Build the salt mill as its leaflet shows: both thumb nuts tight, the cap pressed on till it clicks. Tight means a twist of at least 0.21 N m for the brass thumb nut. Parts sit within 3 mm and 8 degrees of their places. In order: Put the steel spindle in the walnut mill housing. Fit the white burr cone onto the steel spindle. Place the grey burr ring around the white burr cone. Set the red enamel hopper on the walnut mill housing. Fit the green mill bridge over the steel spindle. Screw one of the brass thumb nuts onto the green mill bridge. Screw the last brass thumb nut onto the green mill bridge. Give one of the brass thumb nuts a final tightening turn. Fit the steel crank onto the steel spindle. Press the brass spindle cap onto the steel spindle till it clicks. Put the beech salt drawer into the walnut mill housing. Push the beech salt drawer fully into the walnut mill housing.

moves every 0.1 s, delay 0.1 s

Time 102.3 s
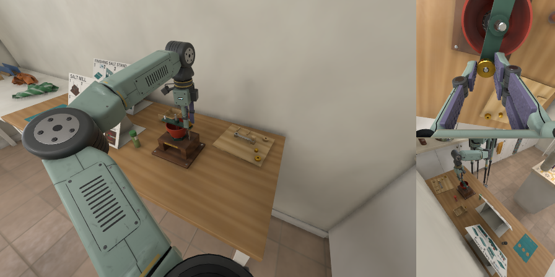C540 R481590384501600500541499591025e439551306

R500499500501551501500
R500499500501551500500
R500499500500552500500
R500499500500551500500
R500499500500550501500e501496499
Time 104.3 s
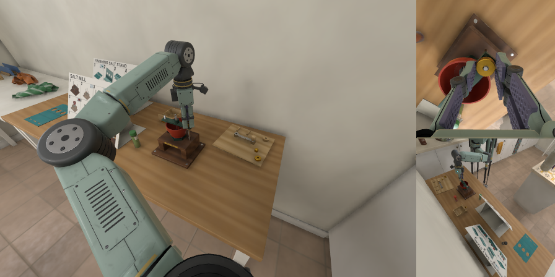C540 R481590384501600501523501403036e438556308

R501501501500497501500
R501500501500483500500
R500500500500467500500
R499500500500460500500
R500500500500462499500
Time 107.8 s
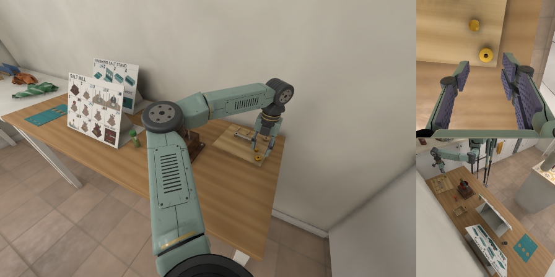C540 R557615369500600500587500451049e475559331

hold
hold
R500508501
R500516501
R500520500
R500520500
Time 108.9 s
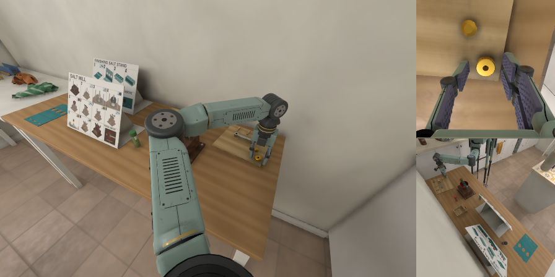C540 R557627369500600500587500451049e474565332

hold
R500499500500500501460
R500499500500500501460
R500500500500500500460
R500500501500500500460
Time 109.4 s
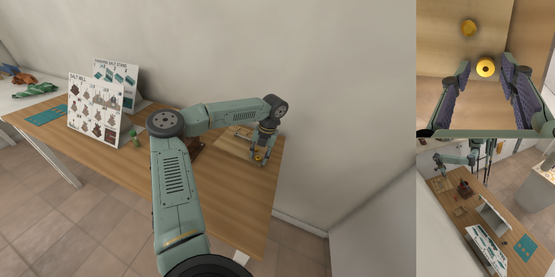C540 R557628369500600500587500451038e474564332

R500500500500500500466
R500500500
hold
hold
hold
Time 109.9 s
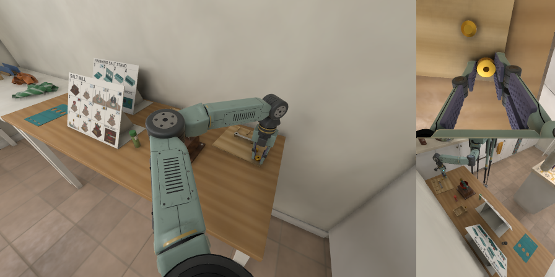C540 R557628369500600500587500451026e474564332

hold
R500493500
R499485500
R497475501501498500500
R493469503501497499500e494488495
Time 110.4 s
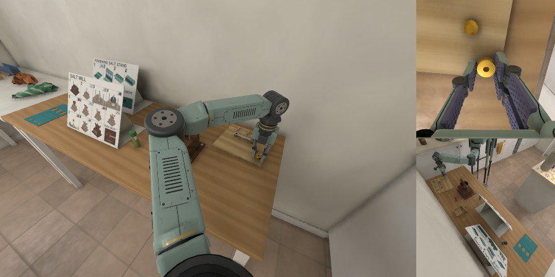C540 R556622369500600500588500452026e474561331

R486466506502494499500e489488493
R478467509503490499500
R471470511504487498500
R466474513505485497500
R464477515505484497500
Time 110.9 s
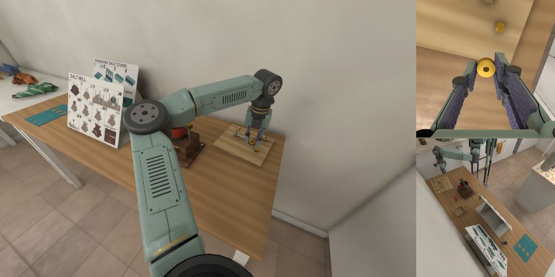C540 R544605375503600507595499470026e464554325

R462478516506483498500
R463478515506483498500
R463478515505483498500
R463478515505483497500
R462478516506483497500
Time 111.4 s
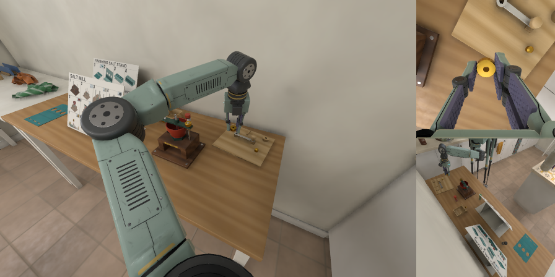C540 R523593383504598518600496501026e451548316

R462478515506484498500e482506489
R462479515506483498500e484508491
R463482514505483498500
R464481513505483498500
R465482512506483497500
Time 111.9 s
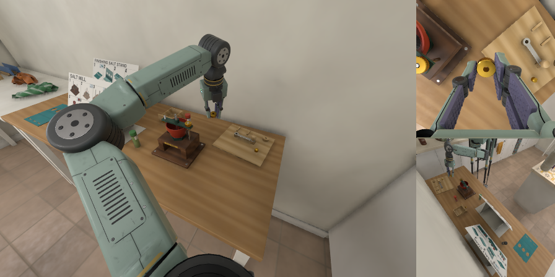C540 R503582391501596529594489532026e443548309

R466485511506484497500
R464486510503484498500
R464488509500485498500
R464491508496485497500
R462493506493485497500
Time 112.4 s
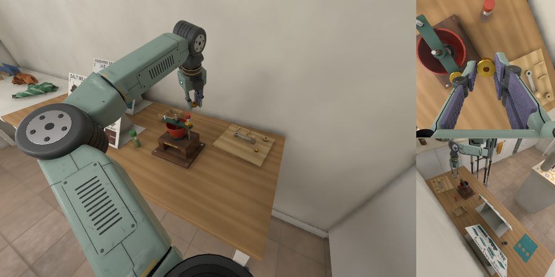C540 R483575396497595531580484558026e440546304

R462496504490486497500
R463499502489487497500
R465502500489487497500
R467505499489487497500
R470510499490488497500
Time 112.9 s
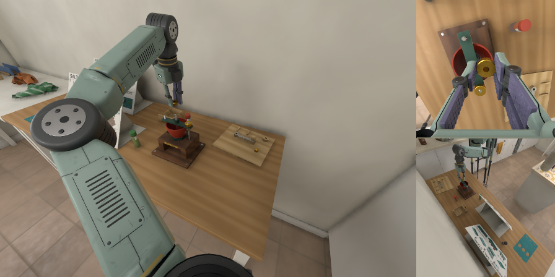C540 R464575397498599511562493578026e445545309

R475514500491490497500
R481518500494493498500
R488519500496496499500
R494516500498498500500
R498511500
